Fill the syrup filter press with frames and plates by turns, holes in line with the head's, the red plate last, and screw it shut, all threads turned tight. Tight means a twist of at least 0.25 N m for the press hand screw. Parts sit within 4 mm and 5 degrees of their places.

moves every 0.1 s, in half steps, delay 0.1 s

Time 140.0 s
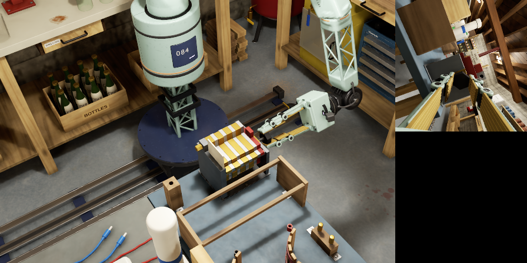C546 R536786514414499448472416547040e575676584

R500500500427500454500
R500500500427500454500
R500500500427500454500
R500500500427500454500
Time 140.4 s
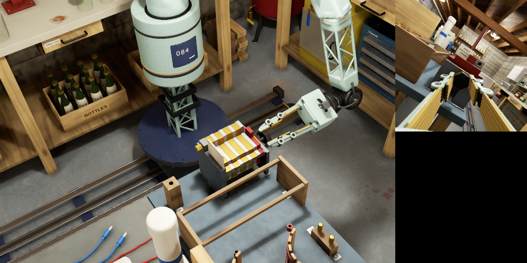C546 R536786514414500448452463580040e575676584

R500500500438500460500
R500500500465500477500
R500500500489500491500
hold
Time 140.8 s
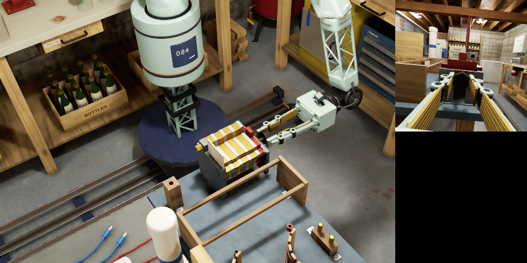C546 R536786514414500448449505586040e575676584

hold
R500500500500500500517
hold
hold
hold
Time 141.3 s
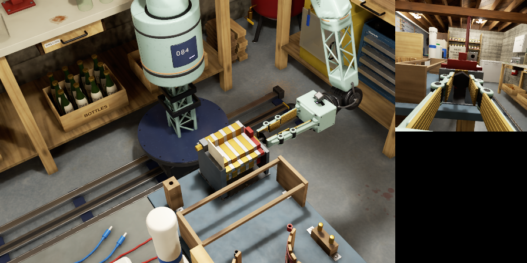C546 R536786514414500448448505586041e575676584

hold
hold
R500500500511500506500
R500500500538500523500
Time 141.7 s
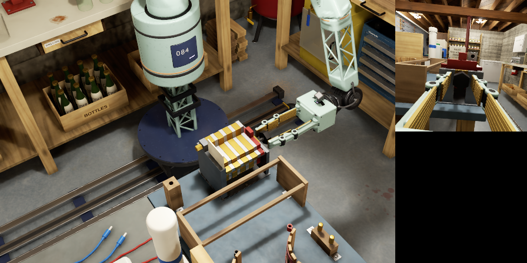C546 R536786514414500448449504586057e575676584

R500500500564500539500
R500500500573500546500
R500500500573500546500
R500500500573500546500
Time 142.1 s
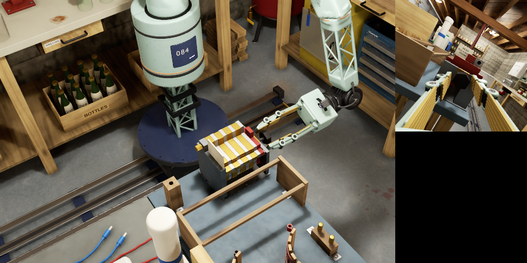C546 R536786514414500448454455577057e575676584

R500500500574500545500
R500500500574500545500
R500500500573500546500
R500500500573500546500
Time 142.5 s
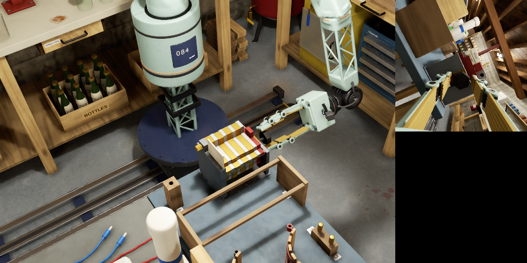C546 R536786514414500448472415545057e575676584

R501500498573500546500
R500498500574500545500
R500500500574500545500
R500500500573498546500
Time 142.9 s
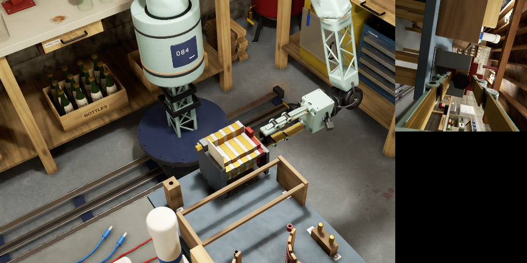C546 R536786514414500449507401488057e575676584

R500500500573498546500
R500500500573500546500
R500500500573500546500
R500502500573500546500
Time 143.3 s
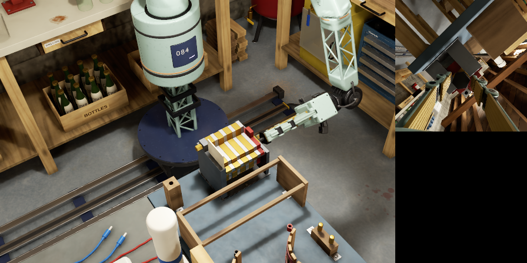C546 R536786514414500448536428441057e575676584

R500500500573500546500
R500500500573500546500
R500500500573500546500
R500500500574500545500
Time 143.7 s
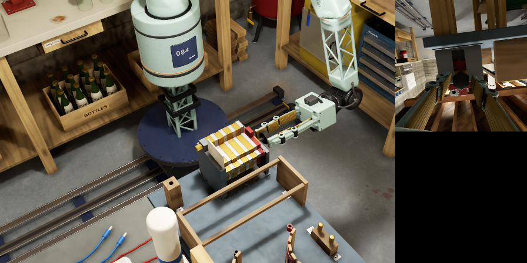C546 R536786514414500448551482416057e575676584

R500500500574500545500
R500498500573500546500
R500500500573500546500
R500500500573500546500
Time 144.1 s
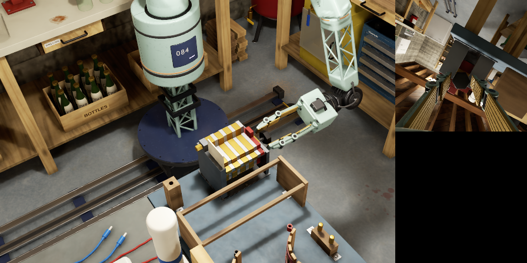C546 R536786514414500448546543423057e575676584

R500500500574500545500
R500500500574498545500
R500500500573500546500
R500500500573500546500
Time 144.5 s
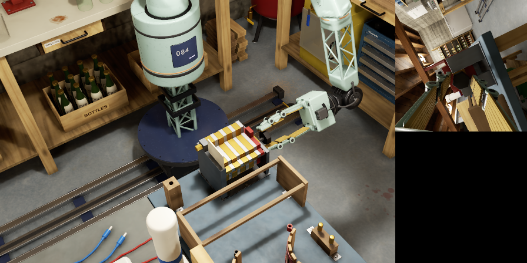C546 R536786514414500448525588459057e575676584

R501500498573500546500
R500500500574500545500
R500502500574500545500
R500500500572500545473
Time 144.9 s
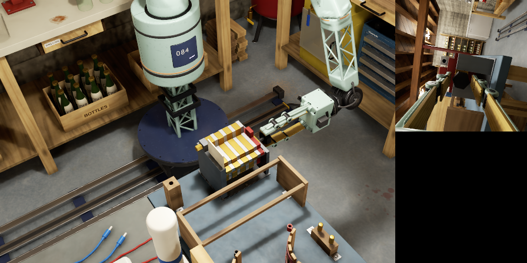C546 R536787514414500449494599511057e575676584

R500498500552498532500
R500500500524500515500
R500500500505500504500
hold
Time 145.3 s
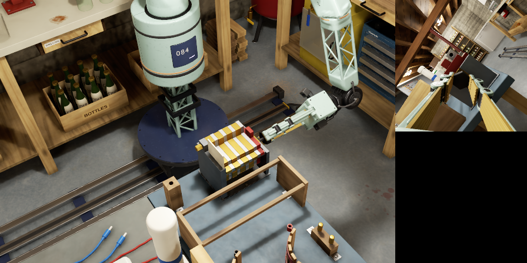C546 R536786514414500448476589540040e575676584

hold
hold
R500500500477500487500
R500500500450500470500
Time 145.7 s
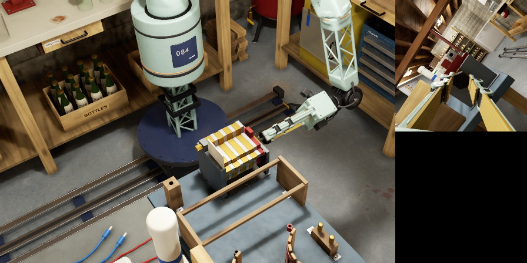C546 R536786514414500448477589539040e575676584

R500500500432500457500
R500500500426500455500
R499500502426500455500
R500500500427500454500
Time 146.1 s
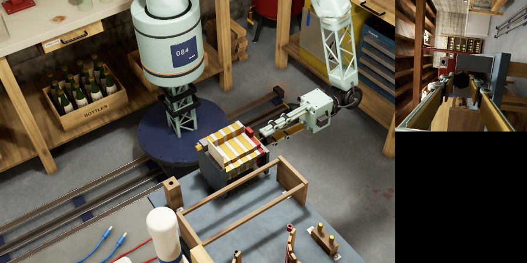C546 R536786514415500448506599492040e574676584

R500500500426500455500
R500500500426502455500
R500500500427500454500
R500502500427500454500
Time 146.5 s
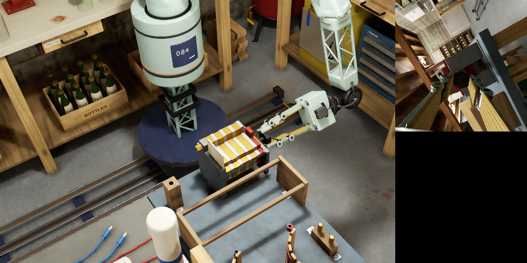C546 R536786514415500448535575444040e574676584

R500502500427502454500
R500502500425502452500
R500502500425502452500
R500502500427502454500
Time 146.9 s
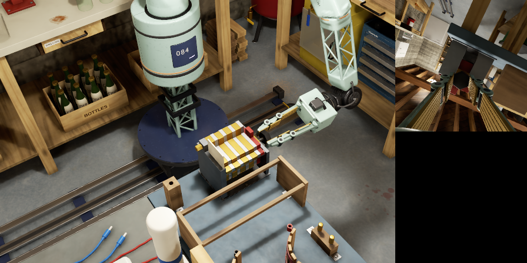C546 R535786514415500448551522417040e574676584

R500502500427502454500
R500502500427502454500
R501502498427502454500
R501502498427502454500
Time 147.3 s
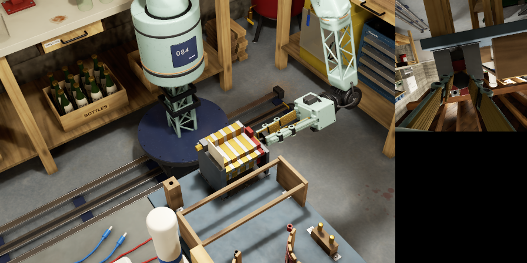C546 R535786514415500448548461421040e574676584

R501502498427500454500
R501502498427500454500
R501502498425500452500
R501502498425500452500
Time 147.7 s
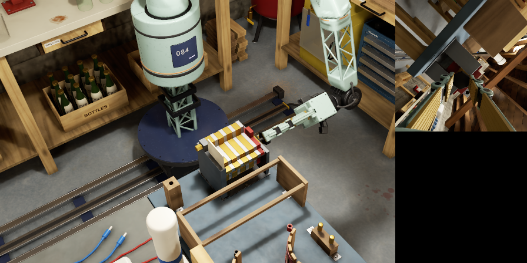C546 R535786514415500448527415456040e574676583

R501500498427500454500
R501500498427500454500
R501500498427500454500
R501500498427500454500
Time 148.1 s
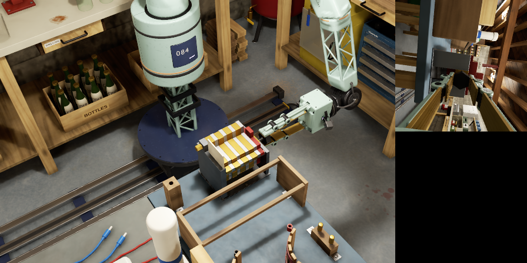C546 R535786514414500448496400507040e574676583

R501500498427500454500
R501500498425500452500
R501500498427500454500
R501500498427500454500
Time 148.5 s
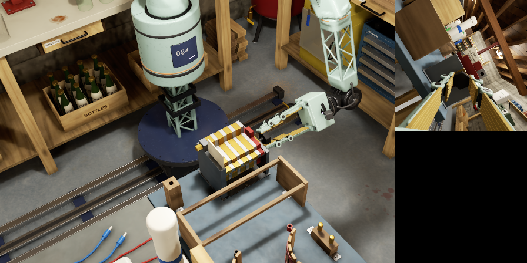C546 R535787514414500448470419550040e574676583

R501498498427500454500
R501498498425500452500
R501498498427500454500
R501498498433500459500
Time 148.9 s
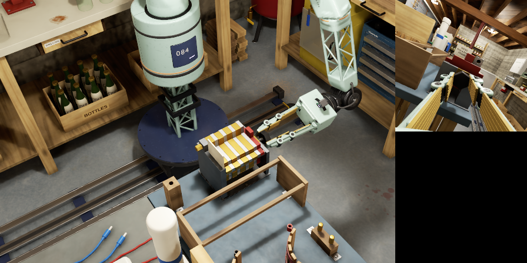C546 R535787514414500448450476583040e574676583

R500498500459500474500
R500498500485500490500
hold
hold
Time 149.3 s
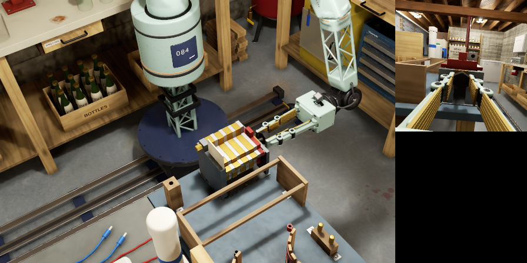C546 R535787514414500448448504586040e574676583

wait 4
R500496500500500500517
hold
hold
hold
R500502500506500505500
